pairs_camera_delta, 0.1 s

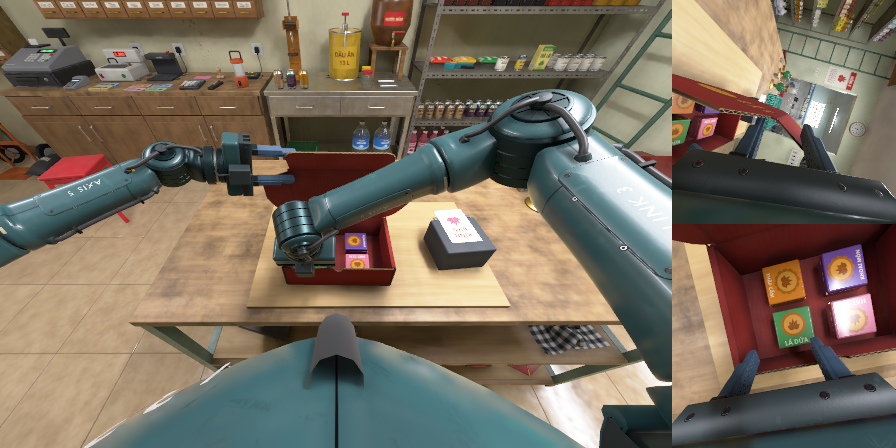R -56 91 520, 0 42 91, 100 0 0, 72. L -97 -119 478, 93 -8 36, 19 -75 -64, 49. Base. Head 0 46. Camera 516, 0 -69 -72

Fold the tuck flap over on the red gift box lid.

R: position x=+0 y=+1 z=+0 rotation rx=-0.1 ry=-0.1 rz=-0.1 grip=+1 | L: position x=+3 y=+8 z=-2 rotation rx=+17.0 ry=-1.5 rz=+6.3 grip=-1 | base forward=+0 left=+0 turn_left=+0.0
